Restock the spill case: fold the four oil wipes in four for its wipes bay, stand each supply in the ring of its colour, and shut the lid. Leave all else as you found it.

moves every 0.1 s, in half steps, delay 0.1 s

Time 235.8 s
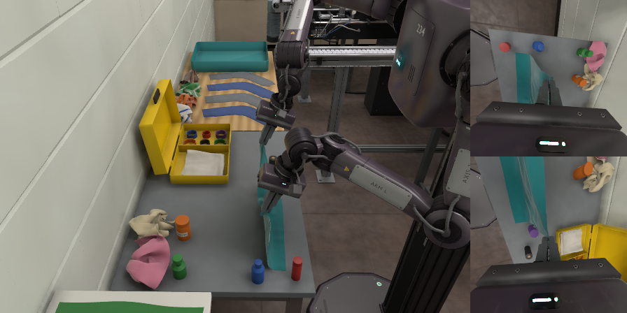C537 R520670494467594501406467505002e560568557 L518678428467594501406467504003e610646386

R479522498499500493500 L480522499501500494500
R479520501499500493500 L479520501499500493500
R479520501500500491500e484504478 L478520500499500493500
R478522500502500492500 L478522500499500493500
R478522500501500494500 L478522500499500493500
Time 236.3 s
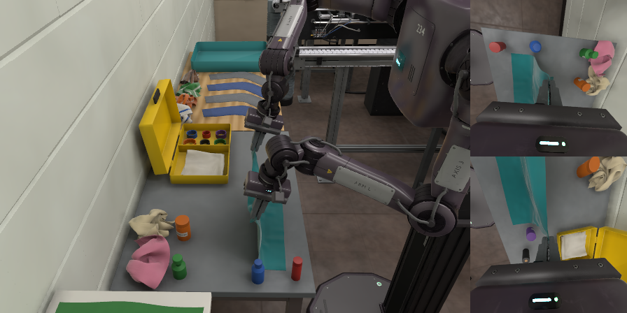C537 R514676495474597501403474505002e557571553 L511685428474596501404474504003e606647395

R480522499499500493500 L479522498499500493500
R479522501499500493500 L479522501501500494500
R479522501499500493500 L479522501501500494500
R480522499498500495500 L479522501500500496500
R480522499500500496500 L480524499500500496500
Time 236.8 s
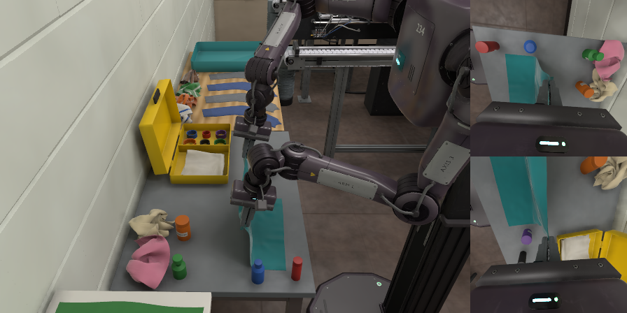C537 R507683495481598501402481505002e554575547 L504692428480598501402480504003e599646402

R479522501501500494500 L480524499499500493500
R479524501501500494500 L479522501499500493500
R480524499500500496500 L480522499500500496500
R482520500500500496500 L482520500500500496500
R487518500500500496500 L485518499500500496500
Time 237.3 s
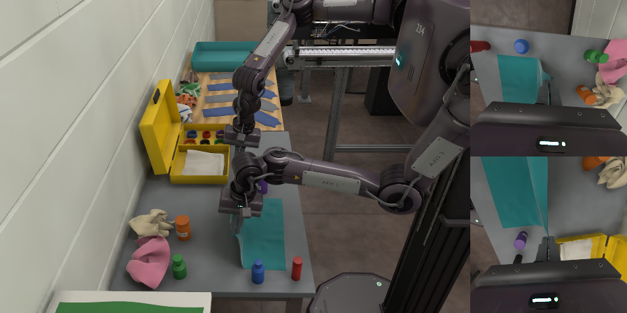C537 R501690495487599501401487505002e551579541 L498699429486599501401486505003e592643408

R489514499499500497500 L489514499
R493508501499500497500 L494508499501500498500
R498504499 L498504499
hold
R503498499
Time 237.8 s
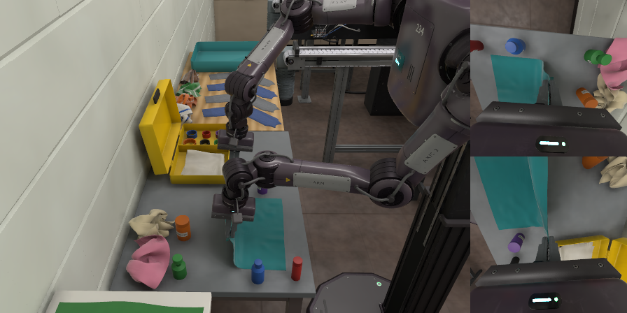C537 R497694495490600500401490505002e550582537 L495702429489599501401489505003e588642410

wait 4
L501498498
hold
hold
hold
R510502498501500503500 L506500496499500502500
R517506497502500505500 L511504497499498506500
